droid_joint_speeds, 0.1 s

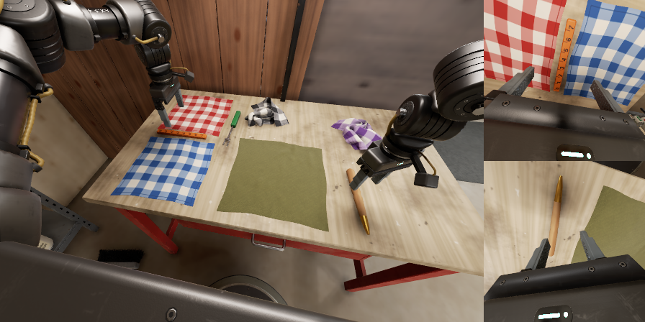R joints 118 38 -115 123 -72 15 -34, 449 -260 928, 0 0 -100, -45 89 0, 59. L joints 113 28 -126 68 -74 28 38, 630 359 935, 0 0 -100, -100 -2 0, 110. Torso joints 647. Base. Camera 126 14 1338, 63 12 -77, 18 -98 0

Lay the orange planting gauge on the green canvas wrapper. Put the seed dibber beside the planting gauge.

[-0.12, -0.03, -0.04, -0.13, -0.05, -0.12, 0.54, 0.49, 0.00, 0.00, 0.00, 0.00, 0.00, 0.00, -0.01, 0.00, 0.000, 0.000, 0.000, 0.00]
